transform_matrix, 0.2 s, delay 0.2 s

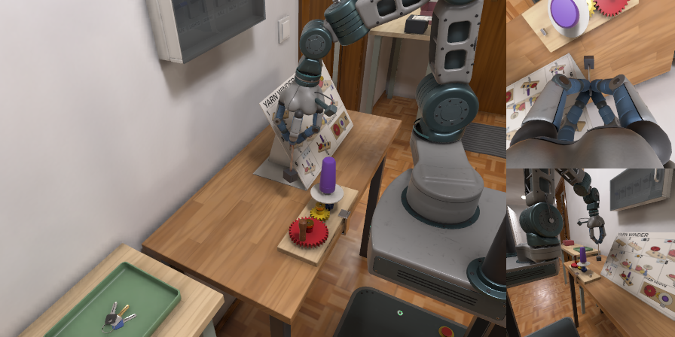R 434 -36 974, 19 6 -98, 92 34 20, 7, tips 0 -13 156, 12 0 156, 0 13 157, -13 0 157. Base. Camera 56 713 1500, 45 -66 -60, -85 -52 -7
matrix: -0.344 0.920 0.188 0.434 0.939 0.339 0.059 -0.036 -0.009 0.197 -0.980 0.974; gripper: 0.007; thumb: 0.000 -0.013 0.156; index: 0.012 0.000 0.156; middle: 0.000 0.013 0.157; ring: -0.013 0.000 0.157
base: 0.000 0.000 0.000

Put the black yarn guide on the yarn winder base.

matrix: -0.594 0.785 0.174 0.360 0.804 0.585 0.105 -0.091 -0.019 0.202 -0.979 0.963; gripper: 0.000; thumb: 0.000 -0.006 0.153; index: -0.001 0.000 0.149; middle: 0.000 0.000 0.150; ring: 0.002 0.000 0.149
